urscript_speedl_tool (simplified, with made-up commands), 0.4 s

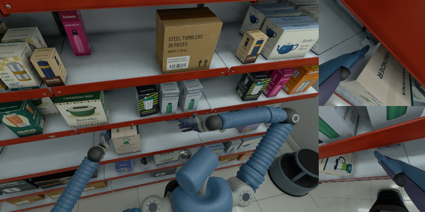R 143 921 537, -77 54 -35, 5 60 80, 31, tips 62 120 83, 27 160 111, 4 172 117, -18 159 117. L -215 985 587, 78 27 57, 62 -51 -60, 31, tips 62 -120 84, 27 -161 111, 4 -172 118, -18 -162 113. Camera 1182, 2 77 64, 100 -3 0

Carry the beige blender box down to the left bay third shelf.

right: speedl(in_tool([-0.053, 0.055, 0.022, 0.30, -0.18, -0.55]), a=5)
right: rq_move(187)
right: set_thumb([0.000, 0.000, 0.000])
right: set_index([0.000, 0.000, 0.000])
right: set_middle([0.000, 0.000, 0.000])
right: set_ring([0.000, 0.000, 0.000])
left: speedl(in_tool([0.000, -0.001, 0.000, 0.00, 0.00, 0.00]), a=5)
left: rq_move(187)
left: set_thumb([0.000, 0.000, 0.000])
left: set_index([0.000, 0.000, 0.000])
left: set_middle([0.000, 0.000, 0.000])
left: set_ring([0.000, 0.000, 0.000])
